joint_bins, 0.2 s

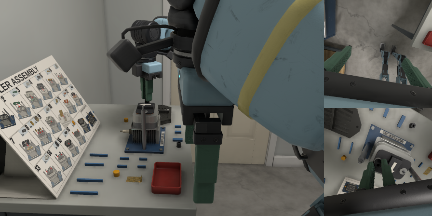R joints 115 52 -79 101 92 -101 -165, 510 -287 148, 1 0 -100, -57 82 0, 16. L joints 130 57 -71 113 -69 115 -118, 411 287 281, 0 0 -100, 0 -100 0, 110. Torso joints 419. Base. Camera 452 575 471, 1 -92 -39, -100 -1 0

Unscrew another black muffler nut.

128 129 128 129 129 129 125 63 128 129 128 128 128 128 128 255 128 128 128 128
